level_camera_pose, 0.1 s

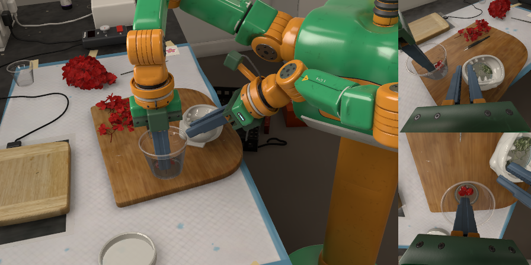R -93 508 608, 1 100 1, 98 -1 18, 0. L -37 491 685, -77 58 29, 35 0 94, 12. Camera 551, -3 59 81, 100 6 0
R477627402501600501598499518000 L491623421423558529535500594012

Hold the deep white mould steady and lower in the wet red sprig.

R476627402501600501598499518001 L491623421423558528535500594012
